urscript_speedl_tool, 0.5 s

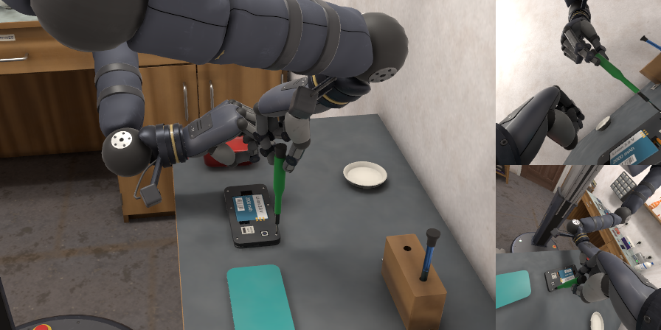R 42 470 713, 1 100 8, -78 -5 63, 1, tips 14 38 124, 15 62 125, 7 45 62, -10 43 56, -21 40 52. L 37 527 831, 85 49 20, -51 86 5, 0, tips 21 -44 81, 17 -48 124, 6 -44 74, -10 -40 66, -23 -38 60. Base. Camera 1489, 0 56 83, 100 1 0

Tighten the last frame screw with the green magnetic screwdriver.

speedl(in_tool([-0.001, 0.001, 0.000, 0.03, -0.01, 0.25]), a=5) # right
rq_move(255) # right
set_thumb([0.000, 0.000, 0.000]) # right
set_index([0.000, 0.000, 0.000]) # right
set_middle([0.000, 0.000, 0.000]) # right
set_ring([0.000, 0.000, 0.000]) # right
set_little([0.000, 0.000, 0.000]) # right
speedl(in_tool([0.000, 0.000, 0.000, 0.00, 0.00, 0.00]), a=5) # left
rq_move(255) # left
set_thumb([0.000, 0.000, 0.000]) # left
set_index([0.000, 0.000, 0.000]) # left
set_middle([0.000, 0.000, 0.000]) # left
set_ring([0.000, 0.000, 0.000]) # left
set_little([0.000, 0.000, 0.000]) # left
set_base([0.000, 0.000, 0.000])
